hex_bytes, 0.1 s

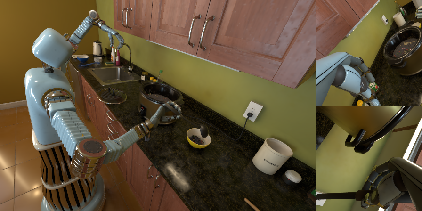R 169 435 646, 96 -11 -26, 19 -40 90, 11, tips 16 74 126, 24 105 127, 6 98 126, -11 96 122, -27 99 106. L -320 232 1223, 0 100 0, -99 0 12, 46, tips 16 -58 127, 25 -120 127, 6 -121 127, -11 -121 123, -27 -124 106. Camera 652, 7 52 85, 99 -13 0

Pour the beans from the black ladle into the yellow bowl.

79F8628458D8897830FFF800800800800800800800800800800800800800800800800801800800800800941800800800800800800800800800800800800800800800
